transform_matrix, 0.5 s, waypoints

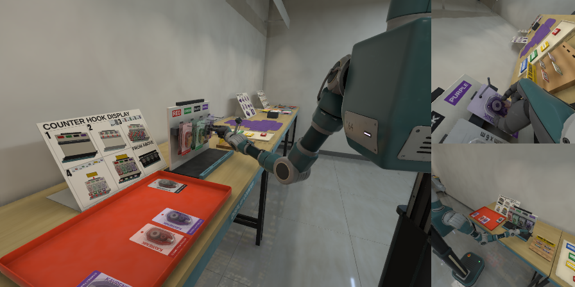R 531 -670 153, 97 -24 10, -24 -97 -1, 23, tips 15 20 124, 14 72 125, 6 45 63, -10 42 56, -22 42 51. Base. Camera 303 456 400, 17 -94 -28, -98 -19 2
matrix: -0.103 -0.238 0.966 0.531 0.018 -0.971 -0.237 -0.670 0.994 -0.007 0.105 0.153; gripper: 0.023; thumb: 0.015 0.020 0.124; index: 0.014 0.072 0.125; middle: 0.006 0.045 0.063; ring: -0.010 0.042 0.056; little: -0.022 0.042 0.051
base: 0.000 0.000 0.000

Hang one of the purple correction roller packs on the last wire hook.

matrix: -0.102 -0.238 0.966 0.531 0.017 -0.971 -0.238 -0.670 0.995 -0.007 0.103 0.152; gripper: 0.027; thumb: 0.015 0.017 0.124; index: 0.015 0.075 0.125; ring: -0.010 0.041 0.056; little: -0.021 0.042 0.051
